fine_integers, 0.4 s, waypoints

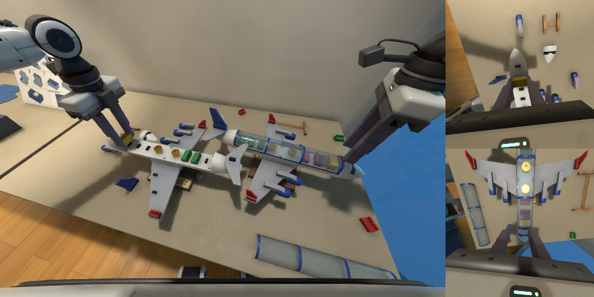R 383 -312 200, 0 0 -100, 87 -50 0, 45. L 483 309 145, 0 0 -100, 97 -26 0, 35. Base. Head 0 49. Camera 148 0 475, 66 0 -75, 0 -100 0
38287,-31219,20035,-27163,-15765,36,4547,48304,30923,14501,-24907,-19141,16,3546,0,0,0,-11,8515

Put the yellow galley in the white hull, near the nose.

38266,-31215,20044,-27165,-15769,32,4547,48356,30826,13441,-24948,-19180,-99,2924,17,-4,-4,-24,8506
